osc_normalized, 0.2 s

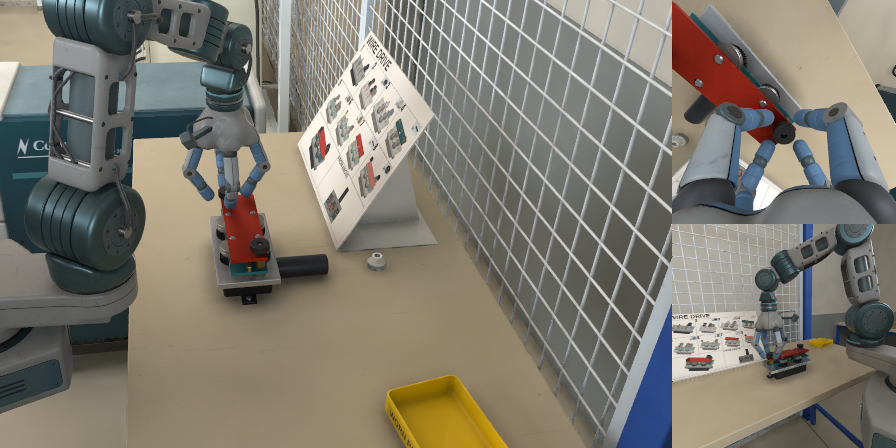R 492 109 113, 0 0 -100, 28 96 0, 44, tips 0 -32 157, 31 0 157, 0 31 158, -31 0 157. Base. Camera 24 -908 773, 48 69 -54, 84 -54 6

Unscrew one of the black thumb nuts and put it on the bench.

[0.000, 0.000, -0.001, -0.001, 0.003, -0.628, 0.45, 0.000, 0.000, 0.000, 0.000, 0.000, 0.000, 0.000, 0.000, 0.000, 0.000, 0.000, 0.000, 0.000, 0.000, 0.000]
